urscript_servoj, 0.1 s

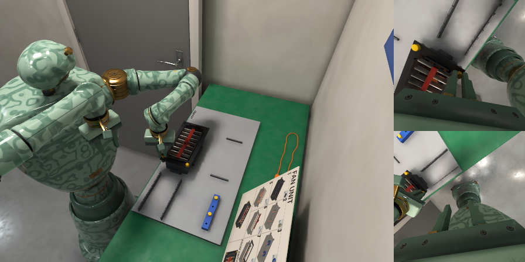R joints 132 9 -86 108 -91 106 -111, 312 30 293, 0 1 -100, -4 -100 -1, 40. L joints 90 60 -81 140 -130 115 -10, 339 218 112, 0 -1 -100, -78 -62 0, 12. Torso joints 295. Camera 887 -198 918, -46 53 -71, 76 65 -1
servoj([2.2957, 0.1518, -1.4952, 1.8913, -1.5846, 1.8587, -1.9353]) # right
rq_move(163) # right
servoj([1.5773, 1.0427, -1.4201, 2.4353, -2.2681, 2.0021, -0.1742]) # left
rq_move(228) # left
set_torso([0.295])

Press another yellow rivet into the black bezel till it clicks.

servoj([1.5745, 1.0425, -1.4225, 2.4344, -2.2716, 1.9997, -0.1738]) # left
rq_move(254) # left
